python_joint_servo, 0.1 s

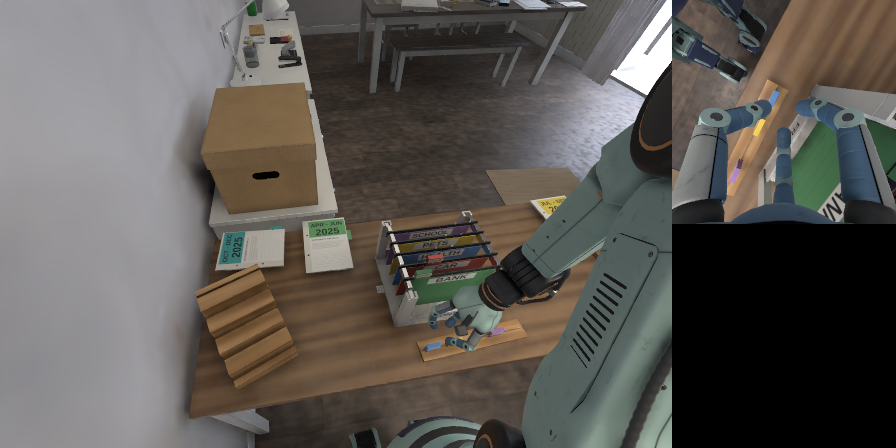R joints 33 23 140 43 30 -77, 239 -88 879, -1 34 -94, 100 4 0, 33, tips 0 -24 146, 21 12 146, -21 12 147. Torso joints 291. Base. Camera 47 198 1538, 63 -10 -77, -16 -99 0
arm.servo_j([0.578, 0.404, 2.451, 0.746, 0.517, -1.340])
arm.gripper.move(0.033)
arm.move_thumb(0.000, -0.024, 0.146)
arm.move_index(0.021, 0.012, 0.146)
arm.move_middle(-0.021, 0.012, 0.147)
torso.move(0.291)
base.move(0.000, 0.000, 0.000)

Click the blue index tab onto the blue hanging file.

arm.servo_j([0.574, 0.549, 2.443, 0.937, 0.426, -1.567])
arm.gripper.move(0.032)
arm.move_thumb(0.000, -0.024, 0.147)
